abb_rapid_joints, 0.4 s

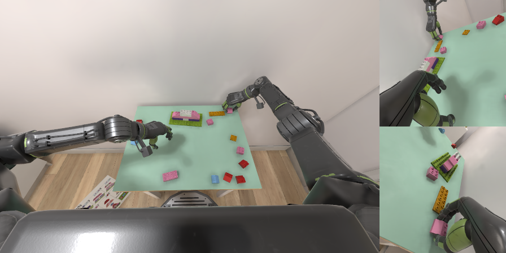R joints 63 25 -54 30 95 -73 -100, 620 -257 768, 17 -2 -99, 5 100 -1, 26, tips 15 26 124, 24 67 125, 7 68 125, -10 41 57, -21 41 52. L joints 64 58 -85 133 46 -55 38, 364 116 845, 0 -1 -100, -71 71 0, 54, tips 15 -12 124, 24 -81 125, 6 -81 125, -10 -40 66, -22 -39 60. Torso joints 390. Base. Head -1 55. Camera 95 -1 1347, 57 -1 -82, -2 -100 0
T_ROB_R: MoveAbsJ [63.1,25.3,-53.7,30.2,95.4,-72.7,-99.5], vmax, fine, tool0;
T_ROB_R: g_MoveTo 26.1;
T_ROB_R: Set_thumb [15.1,26.3,124.2];
T_ROB_R: Set_index [24.0,66.8,125.4];
T_ROB_R: Set_middle [6.9,67.9,125.1];
T_ROB_R: Set_ring [-9.7,41.0,57.4];
T_ROB_R: Set_little [-21.5,40.7,52.5];
T_ROB_L: MoveAbsJ [63.6,58.4,-85.5,133.1,46.3,-54.7,37.6], vmax, fine, tool0;
T_ROB_L: g_MoveTo 53.7;
T_ROB_L: Set_thumb [15.0,-12.4,124.3];
T_ROB_L: Set_index [23.6,-81.3,125.5];
T_ROB_L: Set_middle [5.9,-81.0,125.2];
T_ROB_L: Set_ring [-9.6,-40.1,66.2];
T_ROB_L: Set_little [-21.6,-39.1,59.9];
Set_torso [389.6];
Set_base [0.0,0.0,0.0];
Set_head [-0.9,55.0];

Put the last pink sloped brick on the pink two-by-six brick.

T_ROB_R: MoveAbsJ [65.6,32.7,-56.7,48.0,96.2,-73.1,-82.9], vmax, fine, tool0;
T_ROB_R: g_MoveTo 11.3;
T_ROB_R: Set_thumb [17.1,50.6,116.5];
T_ROB_R: Set_index [22.0,53.5,121.5];
T_ROB_R: Set_middle [6.0,56.6,121.2];
T_ROB_R: Set_ring [-10.2,42.2,56.2];
T_ROB_R: Set_little [-21.3,41.2,51.5];
T_ROB_L: MoveAbsJ [63.6,58.5,-85.5,133.1,46.3,-54.8,37.6], vmax, fine, tool0;
T_ROB_L: g_MoveTo 53.9;
T_ROB_L: Set_thumb [15.1,-12.7,124.3];
T_ROB_L: Set_index [23.6,-81.1,125.5];
T_ROB_L: Set_middle [5.8,-80.7,125.2];
T_ROB_L: Set_ring [-9.7,-40.2,65.9];
T_ROB_L: Set_little [-21.1,-39.1,59.3];
Set_base [0.1,0.0,0.0];
Set_head [-1.1,54.9];
